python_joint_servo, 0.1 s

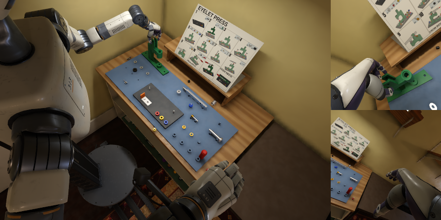R joints -38 69 63 134 86 -61 8, 419 -361 484, 32 12 -94, 88 32 35, 96, tips 15 -12 123, 21 106 124, 4 106 125, -13 107 122, -28 104 102. L joints 4 42 13 95 32 -71 15, 516 531 204, 0 0 -100, -93 -37 0, 28, tips 15 -17 124, 15 -77 125, 6 -44 74, -10 -40 66, -22 -39 60. Torso joints 830. Base. Camera 266 -402 961, 19 48 -86, 96 -29 5
right.servo_j([-0.658, 1.197, 1.093, 2.342, 1.499, -1.068, 0.142])
right.gripper.move(0.096)
right.move_thumb(0.015, -0.012, 0.123)
right.move_index(0.021, 0.106, 0.124)
right.move_middle(0.004, 0.106, 0.125)
right.move_ring(-0.013, 0.107, 0.122)
right.move_little(-0.028, 0.104, 0.102)
left.servo_j([0.067, 0.741, 0.228, 1.656, 0.564, -1.232, 0.264])
left.gripper.move(0.028)
left.move_thumb(0.015, -0.017, 0.124)
left.move_index(0.015, -0.077, 0.125)
left.move_middle(0.006, -0.044, 0.074)
left.move_ring(-0.010, -0.040, 0.066)
left.move_little(-0.022, -0.039, 0.060)
torso.move(0.830)
base.move(0.000, 0.000, 0.000)

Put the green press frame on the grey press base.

left.gripper.move(0.020)
left.move_thumb(0.015, -0.023, 0.124)
left.move_index(0.015, -0.072, 0.125)
left.move_middle(0.006, -0.044, 0.075)
left.move_little(-0.021, -0.039, 0.060)
